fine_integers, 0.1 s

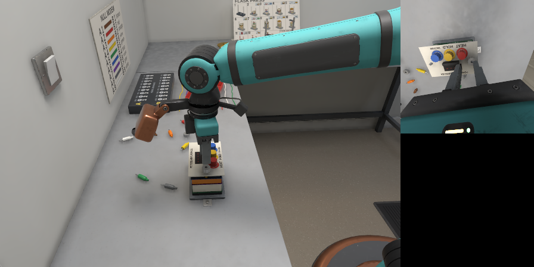R 623 51 929, 0 0 -100, -48 88 0, 28. Base. Camera 422 576 1372, 31 -77 -56, -94 -35 -4
62315,5111,92945,-7839,30408,-16,2769,0,0,0

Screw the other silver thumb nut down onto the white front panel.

65753,267,93523,-6909,30644,-17,2769,6,0,2
